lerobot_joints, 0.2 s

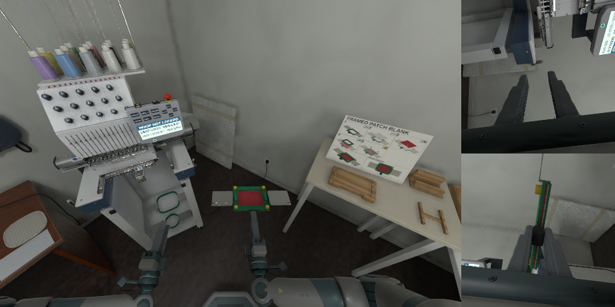R joints 16 30 -90 108 -75 -87 12, 462 -109 180, 100 1 0, -1 1 -100, 19. L joints 10 52 -89 110 -81 -84 32, 424 280 166, 100 0 0, 0 0 100, 35. Torso joints 938. Base. Head 0 43. Camera 138 -14 868, 73 0 -68, 0 -100 -1
{"right_j1.pos": 15.8, "right_j2.pos": 30.2, "right_j3.pos": -90.3, "right_j4.pos": 108.4, "right_j5.pos": -74.6, "right_j6.pos": -86.5, "right_j7.pos": 11.7, "right_grip.pos": 15, "left_j1.pos": 10.1, "left_j2.pos": 51.8, "left_j3.pos": -88.9, "left_j4.pos": 109.9, "left_j5.pos": -80.9, "left_j6.pos": -83.8, "left_j7.pos": 31.7, "left_grip.pos": 27, "t1.pos": 937.7, "forward.pos": 0.0, "left.pos": 0.0, "turn_left.pos": 0.0, "pan.pos": -0.1, "tilt.pos": 43.0}

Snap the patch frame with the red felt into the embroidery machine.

{"right_j1.pos": 15.7, "right_j2.pos": 29.6, "right_j3.pos": -90.5, "right_j4.pos": 108.0, "right_j5.pos": -75.6, "right_j6.pos": -87.0, "right_j7.pos": 11.4, "right_grip.pos": 0, "left_j1.pos": 9.8, "left_j2.pos": 52.1, "left_j3.pos": -89.0, "left_j4.pos": 109.8, "left_j5.pos": -81.3, "left_j6.pos": -84.0, "left_j7.pos": 32.4, "left_grip.pos": 27, "t1.pos": 937.8, "forward.pos": -3.5, "left.pos": 37.1, "turn_left.pos": 3.9, "pan.pos": 0.0, "tilt.pos": 43.0}
